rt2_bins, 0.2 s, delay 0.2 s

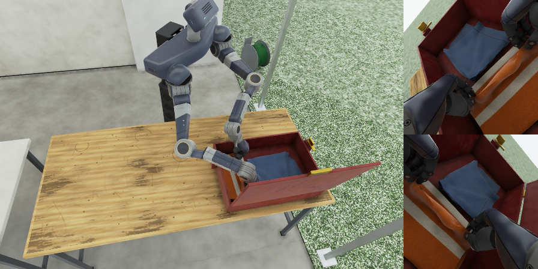R 571 -320 80, -16 -21 -97, 60 76 -26, 0, tips 22 45 122, 22 60 127, 3 55 126, -12 49 122, -27 51 109. L 438 -173 80, -23 -14 -96, -82 -50 26, 0, tips 16 -48 121, 22 -61 126, 4 -57 124, -12 -53 122, -28 -55 109. Base. Camera 624 -935 1262, -29 53 -80, 85 52 3

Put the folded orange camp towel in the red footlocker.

0 134 135 119 128 128 128 255 128 128 128 128 128 128 128 128 128 128 128 128 128 128 128 135 135 119 128 128 128 255 128 128 128 128 128 128 128 128 128 128 128 128 128 128 128 128 128 128
